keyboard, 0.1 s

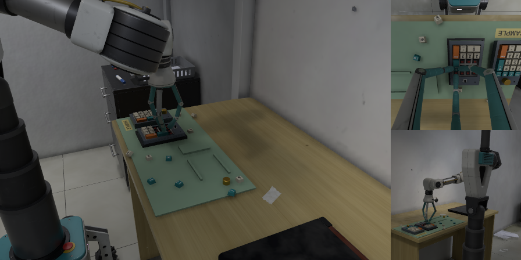R -107 473 921, 0 100 0, 15 0 99, 15, tips 0 -13 199, 12 7 199, -12 7 199. Base. Camera 528, -1 47 88, 100 2 0

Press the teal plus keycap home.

> r2 x7 thumb 0 2 0 index -2 -1 0 middle 1 -1 0
